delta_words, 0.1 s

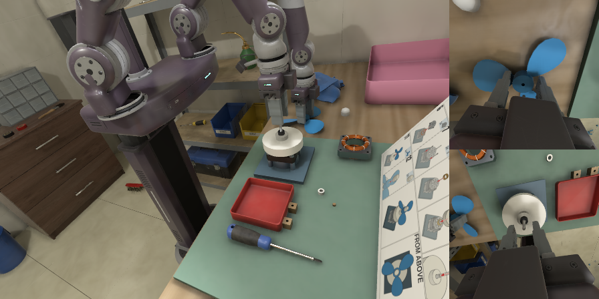R 68 320 551, 1 100 0, -46 0 -89, 32. L 184 469 770, -1 100 0, -67 0 -74, 49. Base. Camera 497, -14 57 81, 97 24 0

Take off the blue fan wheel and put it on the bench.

R left 1 down 27 tipaway 0 L right 1 tipaway 0 open 2 B500500500
